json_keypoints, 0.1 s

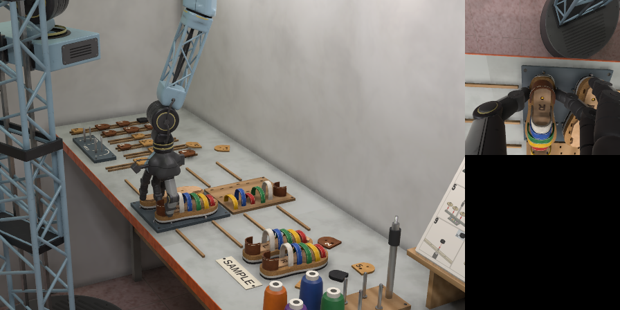R 156 -375 62, 0 1 -100, 42 91 1, 43, tips 0 -34 176, 30 95 176, 0 32 178, -30 95 176. Base. Camera -1354 -1748 1020, 75 56 -36, 60 -80 1
{"arm": {"points": [156.1, -375.8, 182.3, 142.8, -403.5, 62.1, 169.0, -346.5, 62.5], "thumb": [0.0, -34.3, 175.7], "index": [30.3, 95.3, 175.9], "middle": [0.0, 31.8, 177.5], "ring": [-30.3, 94.9, 176.0]}, "base": [0.0, 0.0, 0.000]}

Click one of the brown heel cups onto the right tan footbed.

{"arm": {"points": [155.9, -375.2, 183.2, 142.0, -404.6, 63.1, 169.5, -344.6, 63.3], "thumb": [0.0, -36.9, 175.7], "index": [30.3, 96.1, 175.5], "middle": [0.0, 34.3, 177.5], "ring": [-30.3, 95.8, 175.5]}}
